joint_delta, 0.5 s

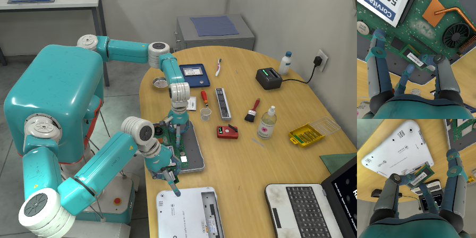R joints 81 86 -48 121 88 -88 32, 482 -330 918, 42 -1 -91, 84 39 39, 17, tips 0 -13 123, 76 0 122, 0 17 123, -76 0 122. L joints 97 20 -70 76 -91 93 -102, 490 -15 787, -1 0 -100, -100 -6 1, 17, tips 0 16 122, 77 0 121, 0 -15 122, -79 0 120. Torso joints 254. Base. Camera 516 -858 1674, -2 72 -69, 100 6 3

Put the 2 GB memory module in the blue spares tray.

R500500500500500500500485t500507496i500500500m500488494r500500500 L527506517493521525497485t500494497i498500501m500511495r503500501 B500500500
